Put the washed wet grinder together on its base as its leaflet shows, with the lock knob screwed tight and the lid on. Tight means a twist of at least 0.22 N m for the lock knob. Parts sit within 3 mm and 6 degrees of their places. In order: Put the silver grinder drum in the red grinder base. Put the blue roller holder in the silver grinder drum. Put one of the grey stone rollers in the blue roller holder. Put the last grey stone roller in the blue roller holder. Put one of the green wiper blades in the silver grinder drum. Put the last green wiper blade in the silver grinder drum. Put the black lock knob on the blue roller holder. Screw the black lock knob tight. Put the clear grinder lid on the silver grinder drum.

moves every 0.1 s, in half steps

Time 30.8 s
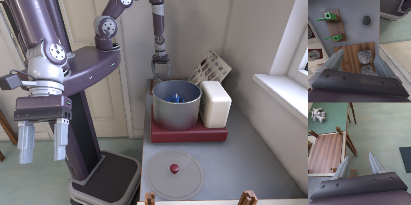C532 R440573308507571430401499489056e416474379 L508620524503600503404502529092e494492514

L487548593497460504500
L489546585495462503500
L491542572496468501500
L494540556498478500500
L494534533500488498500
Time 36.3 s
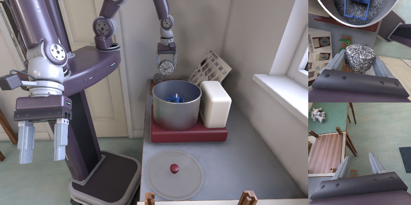C532 R440573308506571430401499490056e416474379 L514591479499600502400499500079e483471481

L518484387
L518492387496500499500
L516494387
L517494385
L516494387
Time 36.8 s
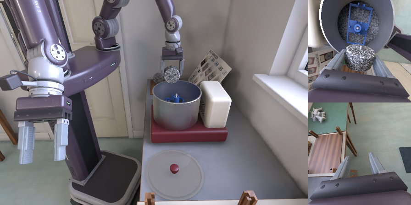C532 R441573308507571430401499490056e416474380 L519590449499600501400499500079e484474464

L516494387
L518498389
L515520405
L511544427
L507564461
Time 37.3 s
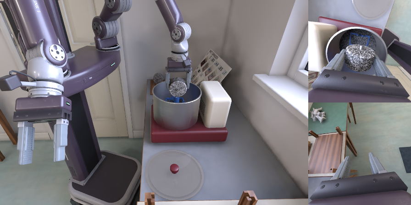C532 R440573308507571430401499490056e416474380 L523596423499600501400499500079e487484449

L503570486
L500552500
L500526502
L500514502
L498512502
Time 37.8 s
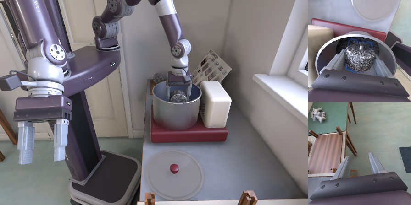C532 R440573308507571430401499490056e416474380 L524609421500600501400500500079e492493445

hold
L500498500
hold
hold
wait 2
L497494504
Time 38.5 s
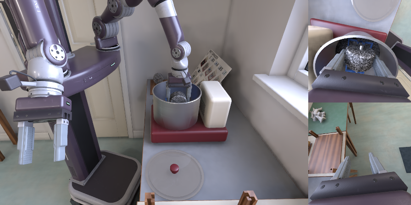C532 R440573308507571430401499490056e416474380 L524610421500600501400500500079e492494444

hold
L497494504
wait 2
L499502504
L499510506500502500500
L499516506
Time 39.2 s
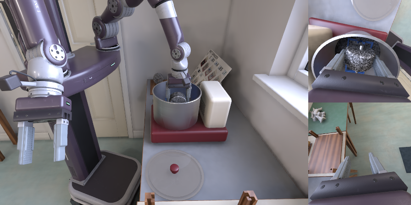C532 R440573308507571430401499490056e416474380 L524612422500600501400500500079e493495444

L500518502
L500522502
L498522502
L498522502
L498524502
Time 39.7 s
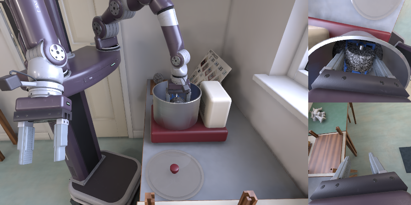C532 R440573308507571430401499490056e416474380 L524618422499600501400499501079e495500443

L500520502
L498516502
L500512502
L498510502
L498504502
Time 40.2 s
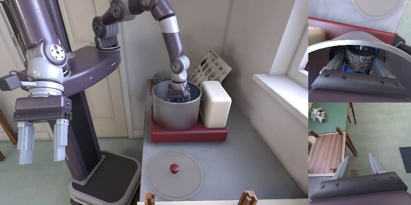C532 R440573308507571430401499490056e416474380 L524625422500600501400500501079e497505441

hold
hold
L500500502498500500515
hold
hold
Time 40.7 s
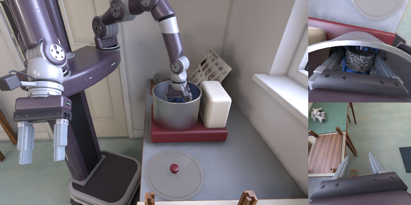C532 R440573308507571430401499490056e416474380 L524625422500600500400500501094e497505441

hold
L498474502
L498428502
L497396504
L497386508
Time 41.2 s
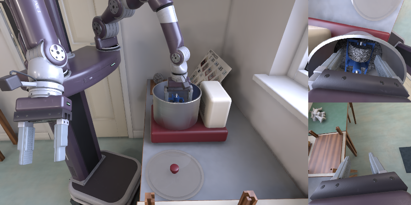C532 R440573308507571430401499490056e416474380 L524612422500600500400500501094e493495444

L495400526
L491424559
L488452589
L487478605
L486496613
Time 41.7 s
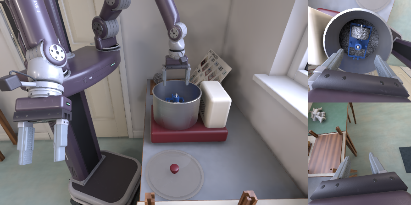C532 R440573308507571430401499490056e416474379 L522595436500600499400500501094e487479458

L485500615
L485500617
L485498617
L485502615
L485506615
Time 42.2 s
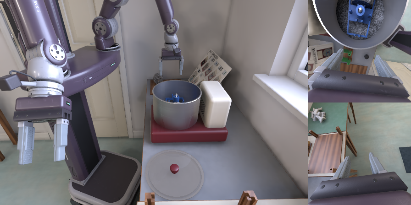C532 R440573308507571430401499489056e416474379 L519595468500600499400500501094e487475475

L483510615504500501500
L484516613
L484524611
L484532611
L482538609
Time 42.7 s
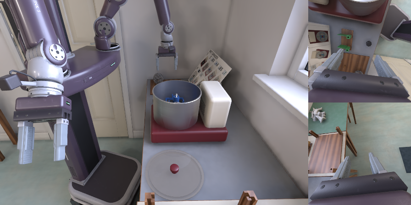C532 R440573308507571430401499489056e416474379 L515601498500600499400500501094e490478494

L483540607
L483540607
L483540607
L483540607
L483542607
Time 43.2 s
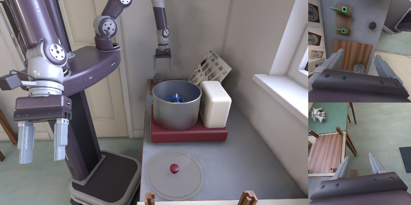C532 R440573308507571430401499489056e416474379 L511612526500600499400500501094e491488515

L481542606
L481540606
L483538605
L483540605
L483540607
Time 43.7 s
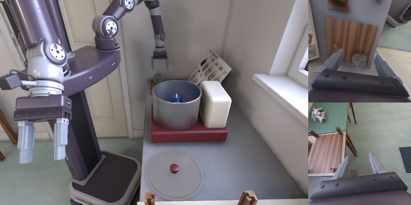C532 R440573308507571430401499489056e416474379 L507623553500600498400500501094e487501534

L483540605
L486538591
L488538565
L493532537
L495526515
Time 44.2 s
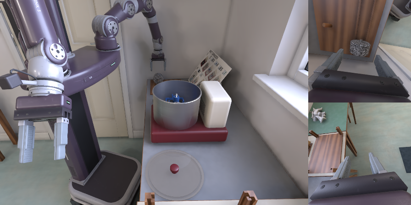C532 R440573308507571430401499489056e416474379 L504633573500600498400500501094e483515546

L497516504
hold
hold
L498498500502500500500
hold
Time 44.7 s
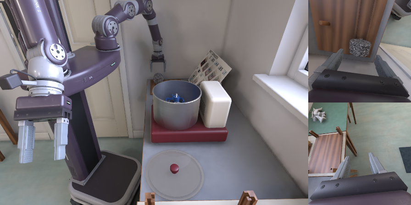C532 R440573308507571430401499490056e416474379 L504636574500600500400500501094e483517546

L498498498
hold
hold
hold
L499498496
hold
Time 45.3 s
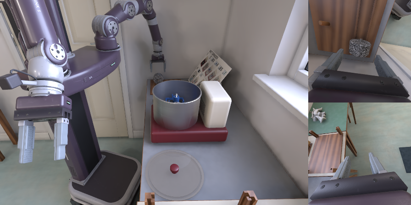C532 R440573308507571430401499490056e416474379 L504636574500600500400500501094e483517546

hold
hold
L499516492500498498500
L500534488
L501548492
L501552496
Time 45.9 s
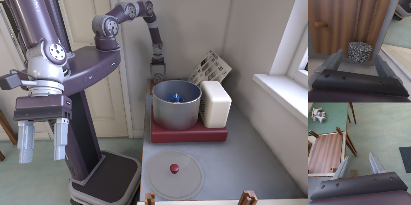C532 R440573308507571430401499490056e416474379 L504642572500600500400500500094e484523547

L498546498
L498532500
L498514500
L498502498
hold
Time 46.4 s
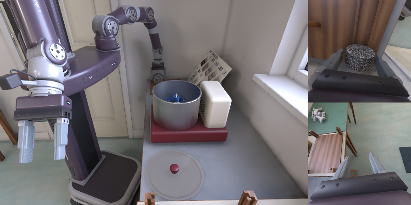C532 R440573308507571430401499490056e416474379 L504650572500600500400500500094e485530547

L500498498500500500460
L500498500500500500460
L498498500500500500460
L498498500500500500490
L498498500502500500490
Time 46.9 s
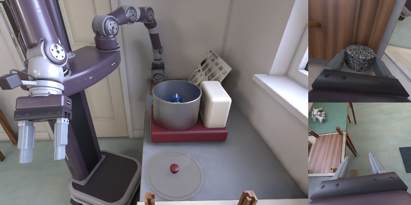C532 R440573308507571430401499490056e416474379 L504650572500600500400500500079e485530547

L498498500502500500490
L498498500500500500500
hold
hold
hold
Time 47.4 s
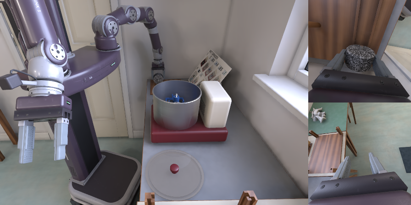C532 R440573308507571430401499490056e416474379 L504650572500600500400500500079e485530547

hold
L498480500
L498458500
L500430500
L499408496
L499394494
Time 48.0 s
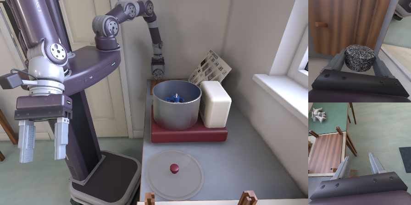C532 R440573308507571430401499490056e416474379 L504638572500600500400500500079e484518546

L501392486
L506406458
L511424429
L514438411
L516442403
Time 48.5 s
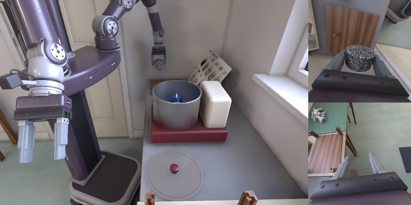C532 R440573308507571430401499490056e416474379 L506616559500600501400500500079e483496534

Re500500500 L516446401e515440440
L514446401
L514446401
L514446401
L514446401
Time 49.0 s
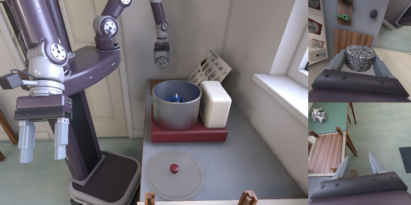C532 R441573308506571430401499490056e416474379 L510603533500600501400500500079e486481516

L514446401
L514448401
L514452399
L515462397
L515472395
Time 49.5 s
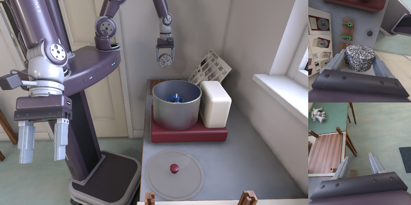C532 R440573308506571430401499490056e416474379 L515591507500600501400500500079e482472497

L516482391
L516490391
L516494389496500499500
L516496391
L516496391
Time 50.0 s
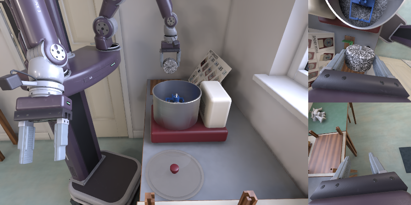C532 R440573308506571430401499490056e416474379 L519589478500600501400500500079e484471481

L516494391
L518494391
L517500395
L511526415
L509552441
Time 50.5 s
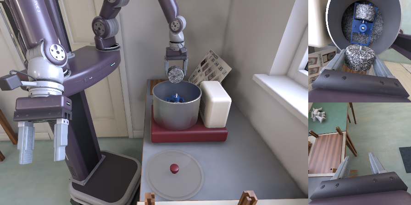C532 R440573308507571430401499490056e416474380 L524592452500600501400500500079e487477465

L505568470
L501566492
L500546502
L500524502
L498514500
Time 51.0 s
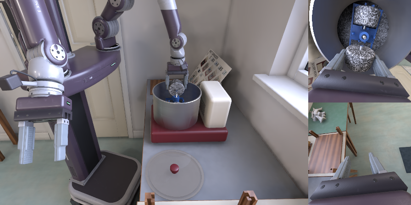C532 R441573308507571430401499490056e416474380 L525607448500600500400500500079e495487460

L498510500
L498504502
hold
hold
hold
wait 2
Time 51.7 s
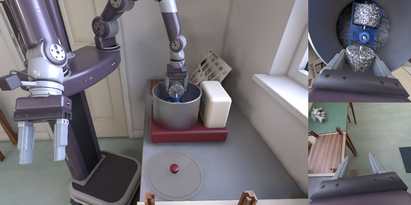C532 R440573308507571430401499490056e416474380 L524610448500600500400500500079e496489460

hold
L498496502
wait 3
L496500501
L494508501
L494516501
L498520502
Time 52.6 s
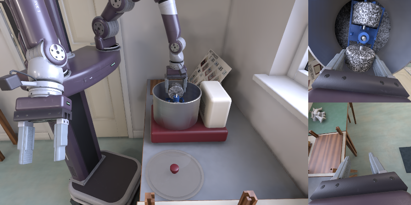C532 R440573308507571430401499490056e416474380 L524612448500600500400500500079e497491459

L498522502
L500522502500502498500
L498524502
L498522500
L498520500
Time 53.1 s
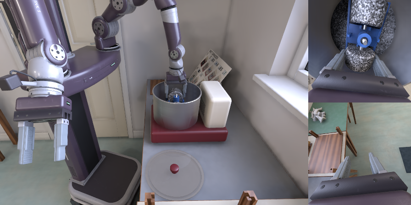C532 R440573308507571430401499490056e416474380 L524620448500600501400500501079e501497458

L500516502
L498514502
L498510502
L498504500
hold
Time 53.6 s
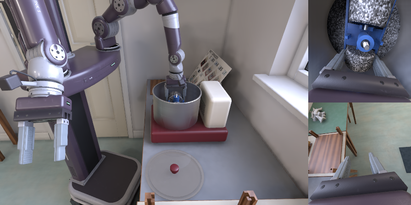C532 R440573308507571430401499490056e416474380 L524625448500600501400500501079e502500457

L498496502500500500500
hold
hold
L498500502500500500515
hold
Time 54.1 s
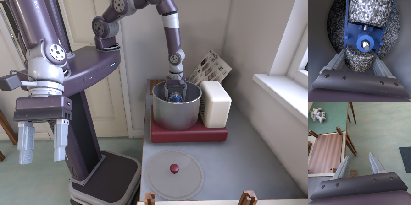C532 R440573308507571430401499490056e416474380 L524625448500600501400500501090e502500457

hold
L500500500
L500492500
L498454502
L497414504
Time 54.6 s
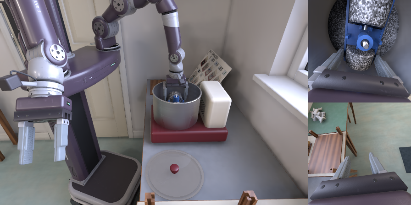C532 R441573308507571430401499490056e416474379 L524621448500600501400500501094e501498457

L497394504
L496394509500504500488
L502408533500518500500
L507432564502534502472
L512462590502548502500
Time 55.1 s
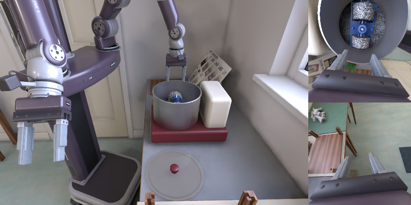C532 R440573308507571430401499490056e416474379 L524598453502600500400501510068e490479466

L514486604502556502486
L515504606502560500500
L514514604502560500492
L512528600502562500500
L511544594502562498500
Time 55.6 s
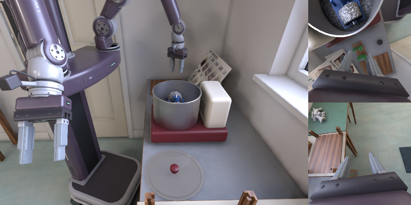C532 R440573308507571430401499489056e416474379 L529598481500600499422501563042e493480483

L509560585504562499500
L508572577504562499500
L508578570502560500500
L506584568502560500497
L504584566502560498500
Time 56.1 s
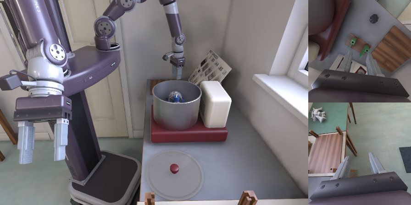C532 R440573308507571430401499489056e416474379 L531618501500600499468501595039e504496496

L505582562502556498500
L502568545502542498500
L499550526502524498500
L498532510502510498500
L499520504
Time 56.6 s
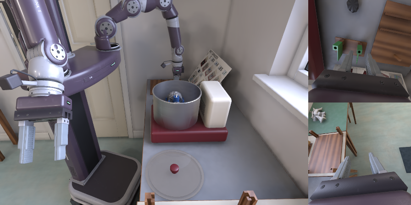C532 R441573308507571430401499489056e416474379 L532634511500600500500500600039e509511504

L498510502
hold
L498498500
hold
hold
hold
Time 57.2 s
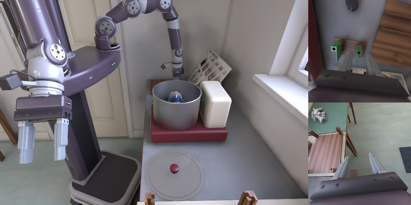C532 R440573308507571430401499490056e416474379 L532636511500600500500500600039e509512504

L498520498499500504500
L498542498499502508500
L498546498
L498534500
L498518500
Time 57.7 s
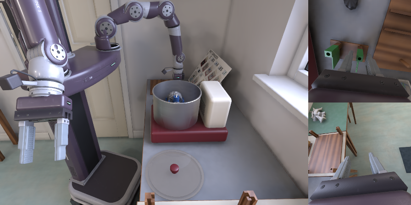C532 R441573308507571430401499490056e416474379 L532645510496600500501501600039e512521505

hold
hold
L498498500500500500461
hold
hold
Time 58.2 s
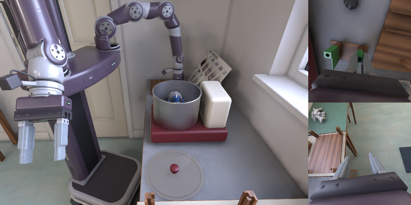C532 R440573308507571430401499490056e416474379 L532645510496600500501501600017e512521505

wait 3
L498478500
L498458500
L498436500
L496416499
L496402499
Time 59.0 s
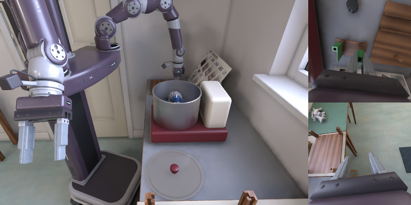C532 R440573308507571430401499490056e416474379 L532633510497600500501500600017e509510504

L497396495
L499394484500500500500
L497394473
L496394465
L495398458
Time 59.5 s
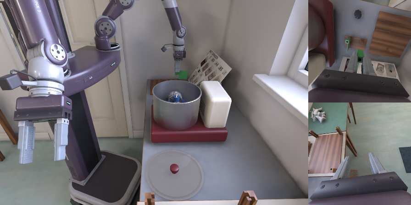C532 R440573308506571430401499490056e416474379 L532605506498600500501500600017e498487498

L497402451498500500500
L497412440
L498434422
L497460404
L499482392498500500500
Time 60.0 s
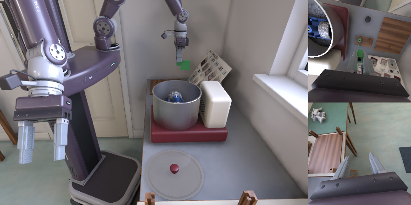C532 R440573308507571430401499490056e416474379 L532585487498600501501499600017e487475486

L500494390
L498498390
L498498390
L498498390498500498500
L498498390
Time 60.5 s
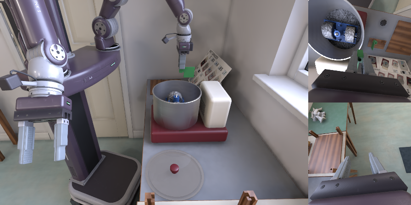C532 R440573308507571430401499490056e416474379 L532585458499600501500499600017e487475471

L498502390
L497510396496500499500
L498536422
L498564453
L500578480
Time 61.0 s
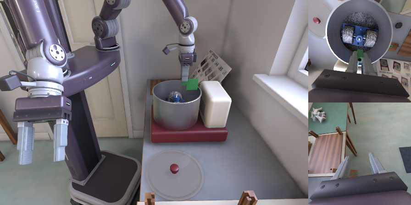C532 R440573308507571430401499490056e416474379 L532592436499600501500499600017e490483457

L499574494
L498552500
L498528500
L498518502
L498516502
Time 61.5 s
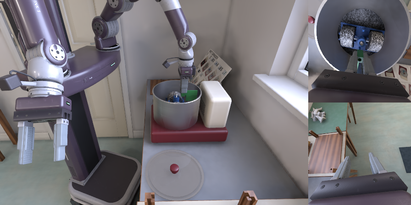C532 R440573308507571430401499490056e416474380 L532605435500600500500500600017e495491454

L500510502
hold
hold
hold
L502504502500500498500
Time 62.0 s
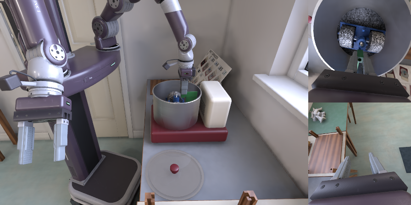C532 R440573308507571430401499490056e416474380 L532606435500600500500500600017e495492454

L506510503
L504516503
L502520502500500498500
L500522502
L498524502
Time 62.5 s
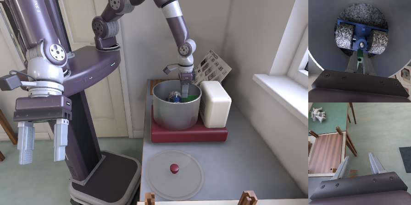C532 R440573308507571430401499490056e416474380 L533612435501600500500500600017e497495453

L498524502
L498524502
L500522502
L500518502
L498514502
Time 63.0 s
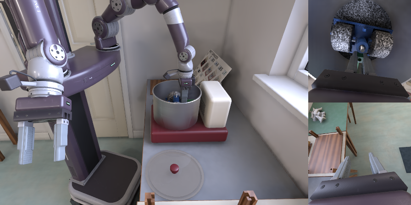C532 R440573308507571430401499490056e416474380 L533618435501600500500500600017e500500452

L498512502
hold
L500502502
hold
hold
